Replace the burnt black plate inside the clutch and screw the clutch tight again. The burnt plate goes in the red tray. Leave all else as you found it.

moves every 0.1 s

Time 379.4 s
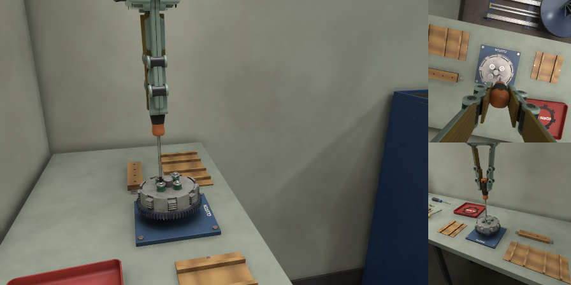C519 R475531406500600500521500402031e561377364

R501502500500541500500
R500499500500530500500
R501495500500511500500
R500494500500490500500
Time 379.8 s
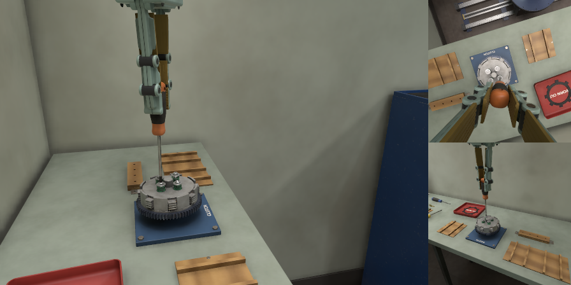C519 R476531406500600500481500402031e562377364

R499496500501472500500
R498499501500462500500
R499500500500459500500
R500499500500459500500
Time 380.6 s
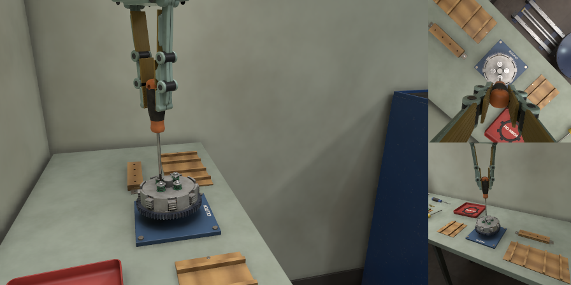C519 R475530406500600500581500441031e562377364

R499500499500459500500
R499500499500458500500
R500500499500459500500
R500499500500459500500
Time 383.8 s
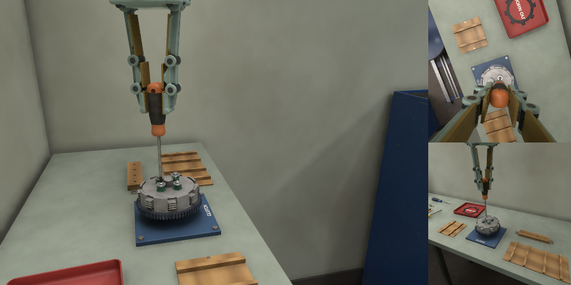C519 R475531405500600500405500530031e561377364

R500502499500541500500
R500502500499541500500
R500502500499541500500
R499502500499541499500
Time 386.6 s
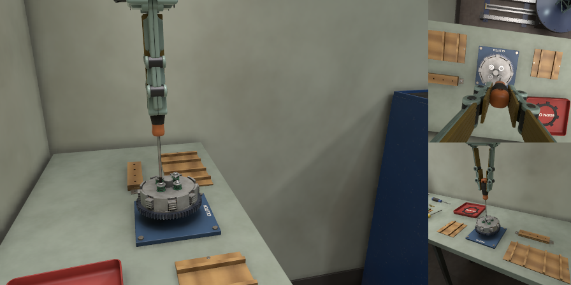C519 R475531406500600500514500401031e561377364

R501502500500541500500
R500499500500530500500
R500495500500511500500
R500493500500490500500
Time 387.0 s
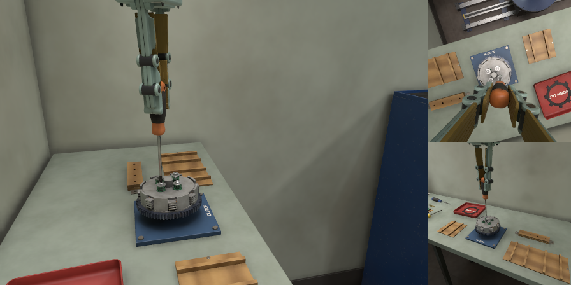C519 R476530406500600500483500401031e561377364

R500496500500472500500
R499500500500462500500
R499500500500459500500
R499499500500459500500
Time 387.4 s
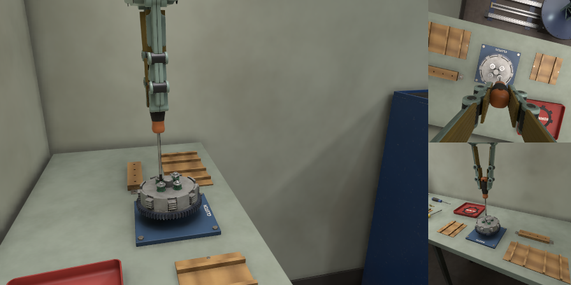C519 R475530406500600500539500408031e562377364

R499499500500460500500
R499500500500459500500
R499500500500459500500
R499500500500459500500
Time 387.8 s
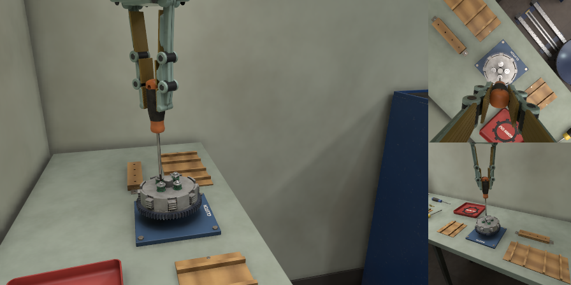C519 R475530406500600500585500448031e561377364

R499500500500459500500
R499500499500459500500
R500500499500459500500
R500499499500459500500
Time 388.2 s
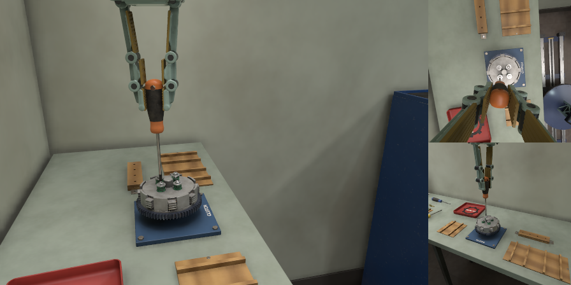C519 R475530406500600500600500499031e561377364

R500499499500459501500
R500500499500459500500
R500500500500459500500
R500500499500459500500
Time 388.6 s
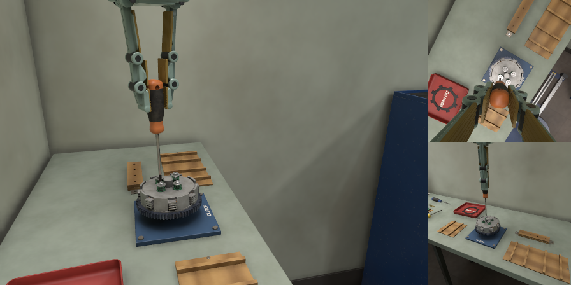C519 R475530405500600500577500564031e561377364

R501499499500459500500
R500499499500459500500
R500500500500459500500
R501500500500459500500
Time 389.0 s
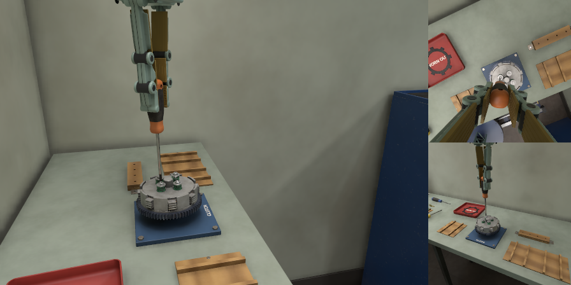C519 R475530405500600500524500597031e562377364

R501500500500459500500
R501500499500459500500
R501500499500458500500
R501500500500458500500
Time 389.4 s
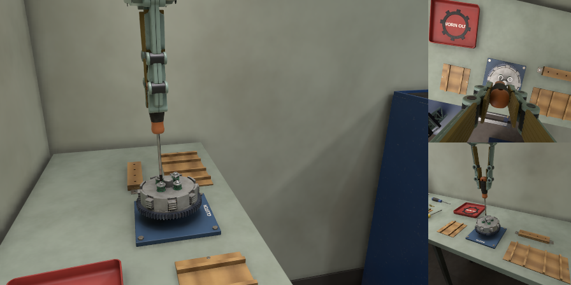C519 R475530405500600500462500593031e562377363

R501499500500459500500
R501500500500459500500
R501500500500459500500
R500500501500459500500
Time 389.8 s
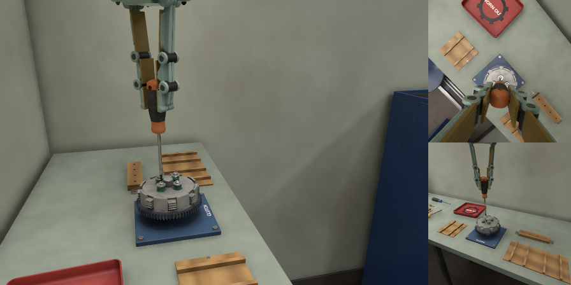C519 R476530405500600500420500560031e562376363

R500500501500459500500
R501501501500467500500
R501503500500481501500
R500504500500492501500
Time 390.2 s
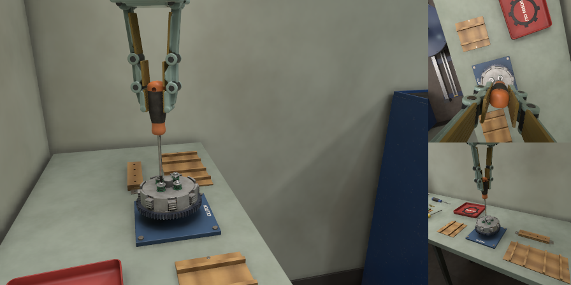C519 R476531405500600500401500515031e562377364

R500504500500497500500
R500503500
hold
hold
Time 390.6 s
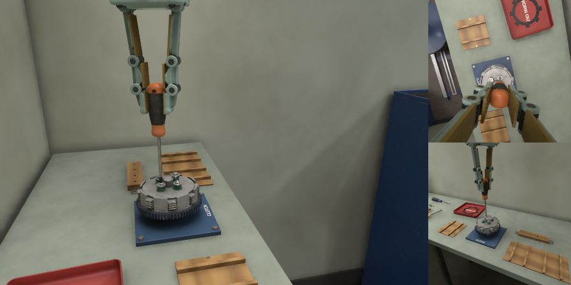C519 R476531405500600500401500514031e561377364

R500502499500517500500
R500502499500533500500
R500503500499540500500
R499503500499540500500
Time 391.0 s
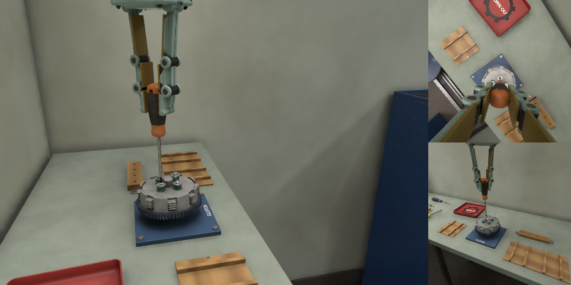C519 R476531405499600500418499557031e562377363

R499503500499540499500
R499503499500541499500
R500503500500541500500
R500503500499540500500
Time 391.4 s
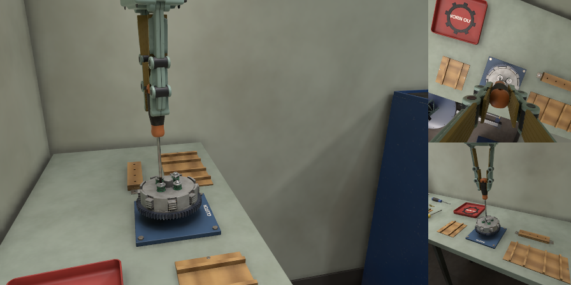C519 R475531405499600501464499593031e561377363

R499503500499540500500
R499503500499541499500
R500503500500541500500
R500503500499540500500
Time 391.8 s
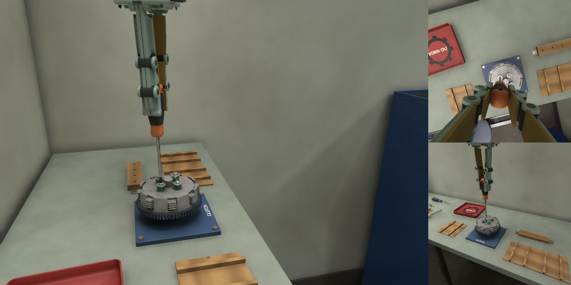C519 R475531405500600501524500597031e561377364

R500503500499540500500
R499503500499541500500
R499503500499541500500
R500503501499540500500
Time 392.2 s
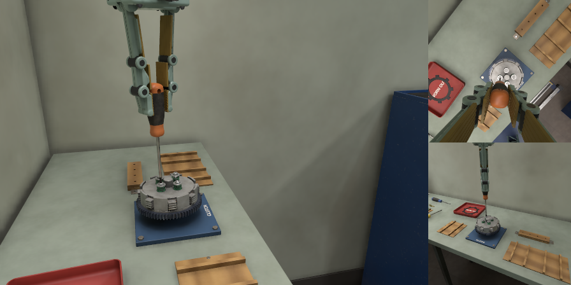C519 R475531405500600500575500567031e561377364

R500503501499540500500
R500503501499541500500
R500503500500541500500
R500503500500541500500
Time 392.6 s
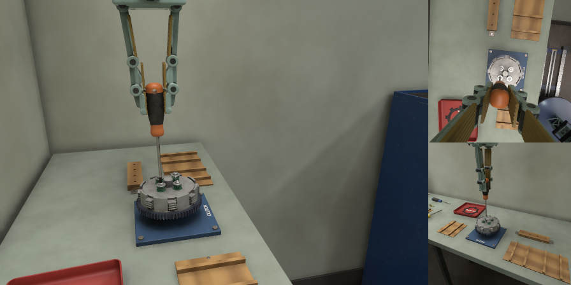C519 R475532406500600501599500512031e561377364

R500503500500540500500
R500503501499540500500
R501503501499541500500
R501503501500539501500
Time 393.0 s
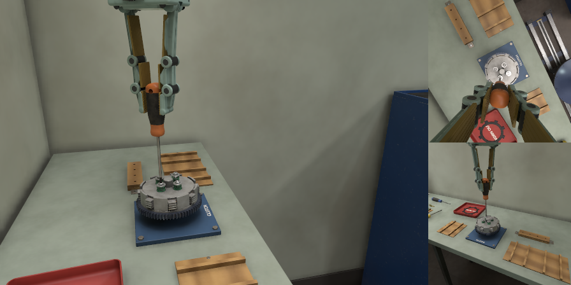C519 R475532406500600500590500456031e561377364

R500503500500525500500
R499503500500511500500
hold
hold
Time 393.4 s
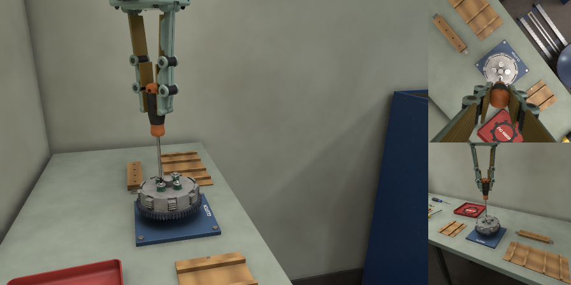C519 R475532406500600500583500444031e561377364

R500496500499500500500
R501491502500496500500
R506489510500489500500
R511495519500483501500
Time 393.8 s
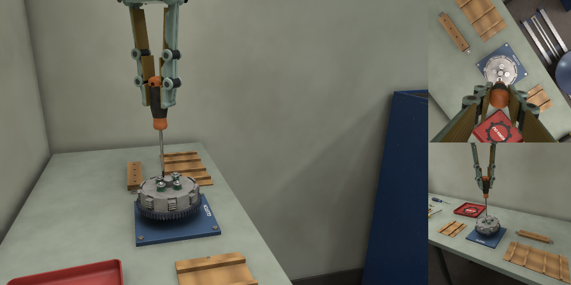C519 R477529409500600501589500454031e562376364

R513500524499481500500
R513500522500480500500
R508500513501473499500
R503500504501465499500
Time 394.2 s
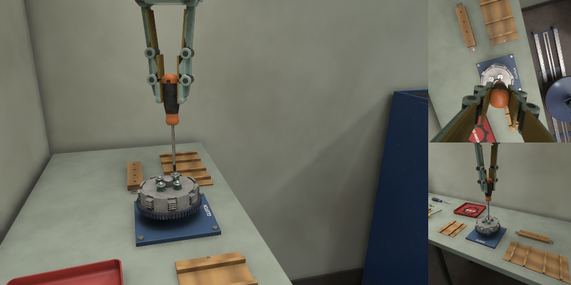C519 R481529416500600499599500490031e565376369

R499500499501460499500
R499500499501460500500
R500500499500460501500
R500500499500460500500
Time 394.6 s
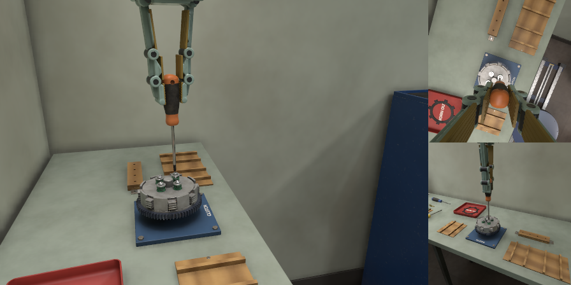C519 R481529416500600500591500542031e565376368

R500499499500460500500
R500500499500461500500
R501500499500461500500
R501500499500460500500
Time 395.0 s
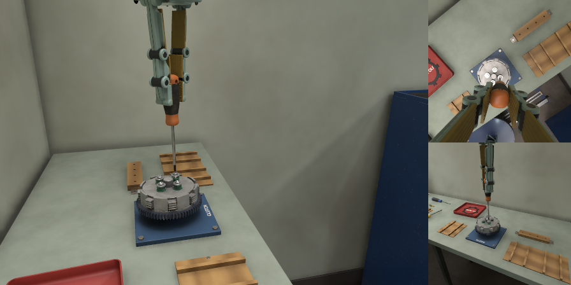C519 R481529415500600500544500590031e565376368

R501500500500460500500
R501500500500460500500
R500501500500467500500
R500503499500480500500
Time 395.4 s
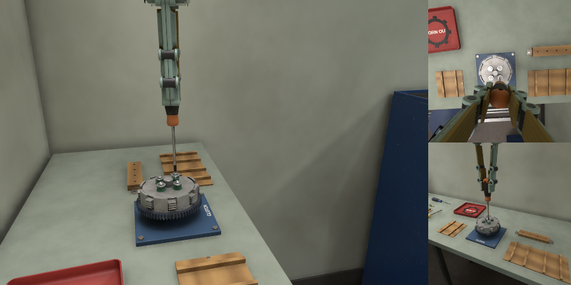C519 R481529415500600500493500600031e565376368

R500504500500491500500
R500505500
R500503500500499500500
hold
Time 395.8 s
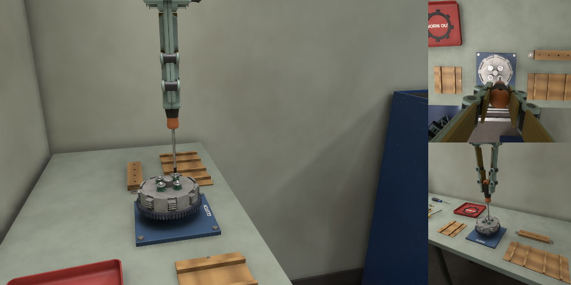C519 R481531415500600500488500599031e565376368

hold
R500502500499516500500
R500502500500533500500
R500502500500540500500
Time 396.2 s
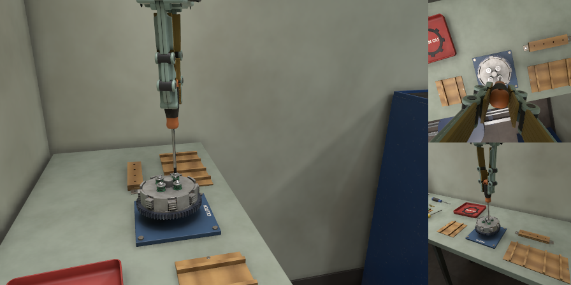C519 R481531415500600500519500598031e564376369

R500502500500540500500
R500502501499540500500
R500502501499539500500
R500502500500540500500
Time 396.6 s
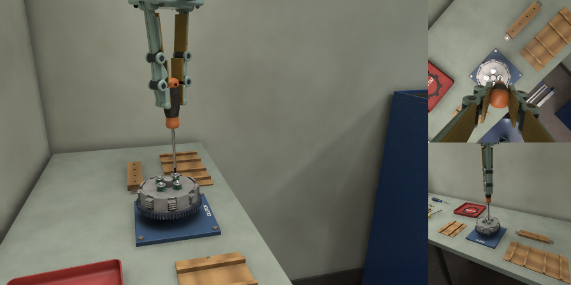C519 R481531416500600500570500571031e564377369

R500502500500540500500
R500502500500540500500
R500502501499540500500
R500502501499540501500
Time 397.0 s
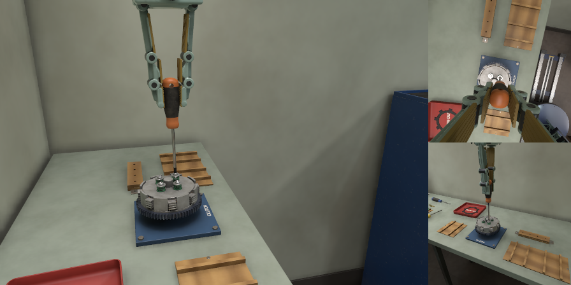C519 R481531416500600500598500520031e564377369

R500502501500540500500
R500502500500540500500
R500502500500540500500
R501502501500540501500
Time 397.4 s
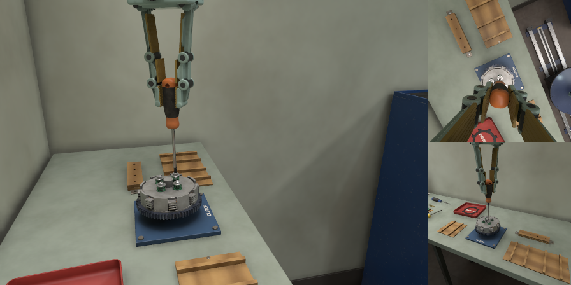C519 R481531416500600501592500462031e564377369

R501502501499540501500
R501502501499540501500
R501502500500539500500
R500502500500540500500
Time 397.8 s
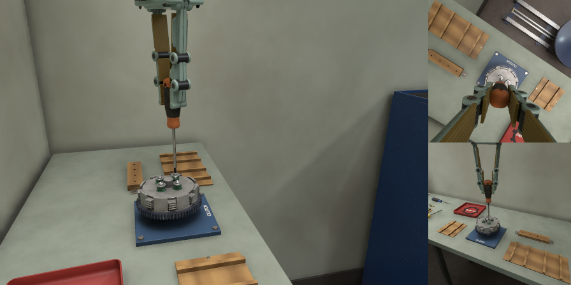C519 R481531416500600500556500417031e564377369

R501502500500540500500
R501502500500540501500
R501502500500540500500
R500502500500540500500
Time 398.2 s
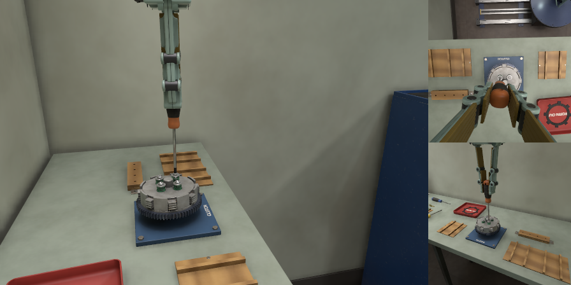C519 R482531416500600500500500400031e565376369

R500501500500537500500
R501498500
R500494500500501500500
R500494500500480500500
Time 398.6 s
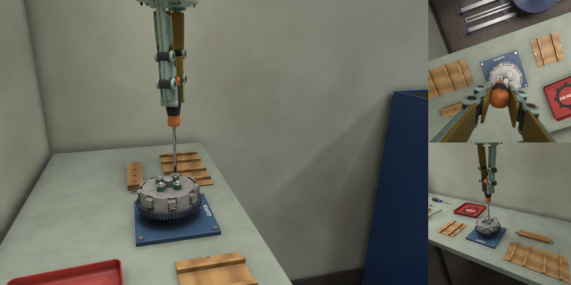C519 R482529416500600500481500402031e565376369

R500497500500465500500
R499500501500460500500
R499500501500460500500
R499500500500459500500
